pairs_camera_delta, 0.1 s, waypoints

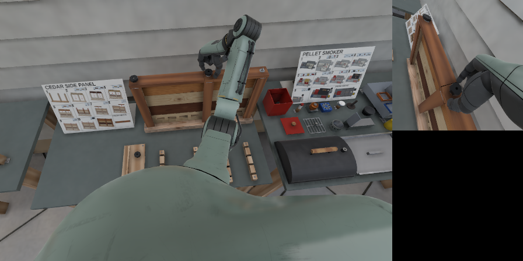R 58 -263 835, 0 50 87, -75 -58 33, 31, tips 20 22 148, 19 92 150, 8 53 90, -13 49 79. Base. Head -24 60. Camera 1688, 0 -50 -87

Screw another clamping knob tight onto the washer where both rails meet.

position x=+2 y=+2 z=-2 rotation rx=-0.1 ry=+0.3 rz=+1.0 grip=+1 thumb thumb_x=+0 thumb_y=+1 thumb_z=+0 index index_x=+0 index_y=-1 index_z=-1 middle middle_x=+0 middle_y=+0 middle_z=+0 ring ring_x=+0 ring_y=+0 ring_z=+0 | base forward=+0 left=+0 turn_left=+0.0 | head pan=+0.6 tilt=-0.1
